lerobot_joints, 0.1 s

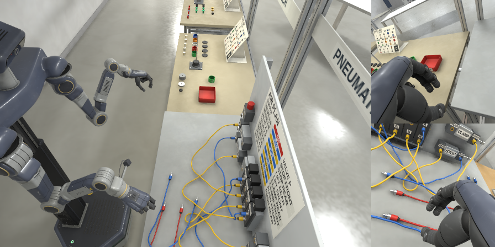R joints 8 12 -11 110 -7 -79 27, 511 -204 1001, 16 13 -98, 92 -37 10, 28, tips 15 25 124, 24 68 125, 6 68 125, -10 40 66, -21 39 60. L joints 43 22 8 120 20 -94 -1, 412 453 1102, 32 -8 -94, -77 -60 -21, 27, tips 15 -26 124, 23 -68 125, 6 -68 126, -10 -41 66, -22 -39 60. Torso joints 691. Base. Camera 682 -628 1981, -2 68 -74, 100 5 2
{"right_j1.pos": 8.4, "right_j2.pos": 12.0, "right_j3.pos": -11.0, "right_j4.pos": 110.0, "right_j5.pos": -6.9, "right_j6.pos": -78.7, "right_j7.pos": 26.5, "right_grip.pos": 29, "right_thumb_x.pos": 15.2, "right_thumb_y.pos": 25.3, "right_thumb_z.pos": 124.1, "right_index_x.pos": 23.6, "right_index_y.pos": 68.2, "right_index_z.pos": 125.3, "right_middle_x.pos": 6.2, "right_middle_y.pos": 68.3, "right_middle_z.pos": 125.2, "right_ring_x.pos": -10.1, "right_ring_y.pos": 39.9, "right_ring_z.pos": 66.1, "right_little_x.pos": -21.0, "right_little_y.pos": 39.4, "right_little_z.pos": 59.5, "left_j1.pos": 43.4, "left_j2.pos": 21.6, "left_j3.pos": 8.3, "left_j4.pos": 119.6, "left_j5.pos": 20.2, "left_j6.pos": -94.2, "left_j7.pos": -0.9, "left_grip.pos": 28, "left_thumb_x.pos": 15.2, "left_thumb_y.pos": -25.6, "left_thumb_z.pos": 124.5, "left_index_x.pos": 23.5, "left_index_y.pos": -67.7, "left_index_z.pos": 125.4, "left_middle_x.pos": 6.5, "left_middle_y.pos": -67.9, "left_middle_z.pos": 125.7, "left_ring_x.pos": -10.1, "left_ring_y.pos": -40.6, "left_ring_z.pos": 66.3, "left_little_x.pos": -21.5, "left_little_y.pos": -38.7, "left_little_z.pos": 59.5, "t1.pos": 691.5, "forward.pos": 0.0, "left.pos": 0.0, "turn_left.pos": 0.0}

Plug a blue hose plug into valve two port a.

{"right_j1.pos": 3.5, "right_j2.pos": 14.7, "right_j3.pos": -14.0, "right_j4.pos": 103.5, "right_j5.pos": -9.6, "right_j6.pos": -76.4, "right_j7.pos": 32.2, "right_grip.pos": 29, "right_thumb_x.pos": 15.3, "right_thumb_y.pos": 25.3, "right_thumb_z.pos": 124.1, "right_index_x.pos": 23.6, "right_index_y.pos": 68.2, "right_index_z.pos": 125.3, "right_middle_x.pos": 6.2, "right_middle_y.pos": 68.3, "right_middle_z.pos": 125.2, "right_ring_x.pos": -10.1, "right_ring_y.pos": 39.9, "right_ring_z.pos": 66.1, "right_little_x.pos": -21.0, "right_little_y.pos": 39.4, "right_little_z.pos": 59.5, "left_j1.pos": 43.4, "left_j2.pos": 21.6, "left_j3.pos": 8.3, "left_j4.pos": 119.6, "left_j5.pos": 20.2, "left_j6.pos": -94.3, "left_j7.pos": -0.9, "left_grip.pos": 28, "left_thumb_x.pos": 15.2, "left_thumb_y.pos": -25.6, "left_thumb_z.pos": 124.5, "left_index_x.pos": 23.5, "left_index_y.pos": -67.7, "left_index_z.pos": 125.4, "left_middle_x.pos": 6.5, "left_middle_y.pos": -67.9, "left_middle_z.pos": 125.7, "left_ring_x.pos": -10.1, "left_ring_y.pos": -40.6, "left_ring_z.pos": 66.3, "left_little_x.pos": -21.6, "left_little_y.pos": -38.7, "left_little_z.pos": 59.5, "t1.pos": 691.5, "forward.pos": 0.1, "left.pos": -0.1, "turn_left.pos": 0.0}
